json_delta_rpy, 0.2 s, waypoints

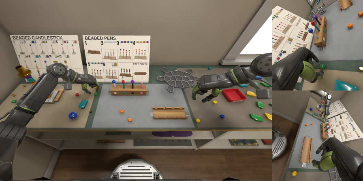R 380 -278 171, -2 1 -100, 34 94 0, 12, tips 15 28 124, 15 66 126, 6 44 74, -10 40 66, -21 39 59. L 531 264 42, 0 0 -100, -50 86 0, 20, tips 15 -23 124, 15 -71 125, 6 -44 74, -10 -40 66, -21 -40 59. Base. Head 0 50. Camera 99 0 564, 64 0 -77, 0 -100 0

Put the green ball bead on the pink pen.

{"right": {"thumb": {"thumb_x": -0.1, "thumb_y": 0.1, "thumb_z": 0.0}, "index": {"index_x": -0.2, "index_y": -0.6, "index_z": -0.1}, "middle": {"middle_x": -0.1, "middle_y": 0.3, "middle_z": -0.3}, "ring": {"ring_x": 0.0, "ring_y": -0.1, "ring_z": 0.2}, "little": {"little_x": 0.5, "little_y": 0.1, "little_z": -0.7}}, "left": {"position": {"x": -0.2, "y": -2.1, "z": -10.7}, "thumb": {"thumb_x": 0.1, "thumb_y": 0.2, "thumb_z": 0.0}, "index": {"index_x": 0.1, "index_y": 0.4, "index_z": -0.2}, "middle": {"middle_x": -0.1, "middle_y": -0.2, "middle_z": 0.3}, "ring": {"ring_x": 0.0, "ring_y": 0.0, "ring_z": 0.1}, "little": {"little_x": -0.6, "little_y": 0.0, "little_z": -0.7}}, "base": {"forward": 0.1, "left": 0.1, "turn_left": 0.0}}
